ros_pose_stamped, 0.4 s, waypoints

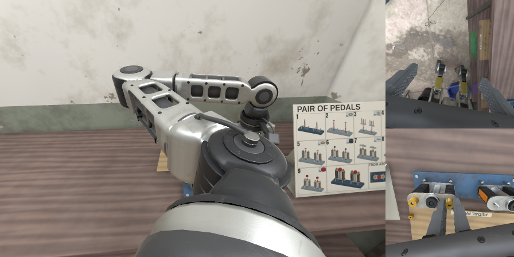R 8 -464 136, 0 0 -100, 81 59 0, 14. L 452 109 357, 0 0 -100, 0 -100 0, 110. Base. Head -74 32. Camera 64 -87 458, 23 -82 -52, -96 -27 0
right_pose: {position: {x: 0.0080, y: -0.4640, z: 0.1357}, orientation: {x: 0.455, y: 0.891, z: -0.002, w: 0.000}}
right_gripper: {position: 0.0136}
left_pose: {position: {x: 0.4519, y: 0.1085, z: 0.3571}, orientation: {x: 1.000, y: 0.001, z: 0.000, w: 0.000}}
left_gripper: {position: 0.1100}
base: {forward: 0.0000, left: 0.0000, turn_left: 0.000}
head: {pan: -1.299, tilt: 0.550}

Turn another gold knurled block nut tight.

right_pose: {position: {x: 0.0080, y: -0.4640, z: 0.1357}, orientation: {x: 0.792, y: 0.611, z: -0.001, w: 0.000}}
right_gripper: {position: 0.0076}
left_pose: {position: {x: 0.4519, y: 0.1087, z: 0.3571}, orientation: {x: 1.000, y: 0.001, z: 0.000, w: 0.000}}
head: {pan: -1.297, tilt: 0.550}
